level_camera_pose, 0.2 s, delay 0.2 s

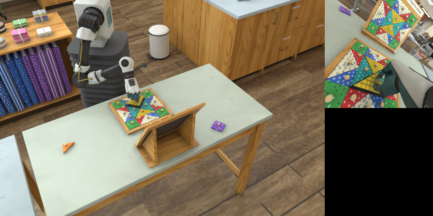R -179 1122 1298, 0 100 0, 33 0 -95, 2, tips 15 34 124, 16 58 126, 6 44 66, -10 41 59, -22 40 53. Base. Camera 1182, -2 68 74, 100 2 0
R455781574500600500533500405002t500500500i500500500m500500500r500500500l500500500 B500500500

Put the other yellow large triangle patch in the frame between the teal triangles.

R456781574500600500533500405000t501507498i501493498l501500501
